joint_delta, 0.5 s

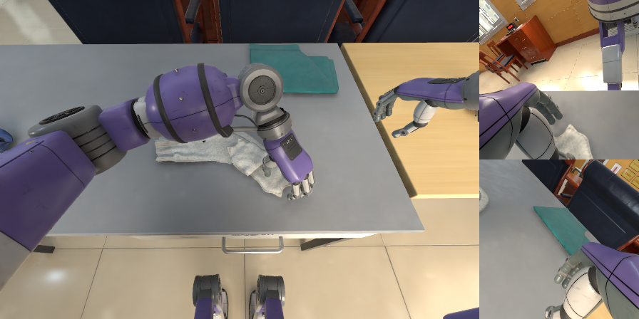R joints 17 112 -7 117 -86 23 -174, 467 -342 852, 0 -1 -100, 91 41 -1, 37, tips 15 21 124, 21 72 125, 4 73 125, -12 72 121. L joints 93 15 -75 100 93 -80 -57, 349 -92 787, 0 0 -100, 72 69 0, 56, tips 15 -11 124, 21 -82 125, 4 -82 125, -13 -83 121. Torso joints 327. Base. Head 0 60. Camera 180 0 1190, 50 0 -87, 0 -100 0

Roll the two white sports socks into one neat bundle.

R500500500500500500500501t500499500i500501500m500500500 L489499493493489508490497t500497500i500503500m500503500r500503500 B500500500 E500499
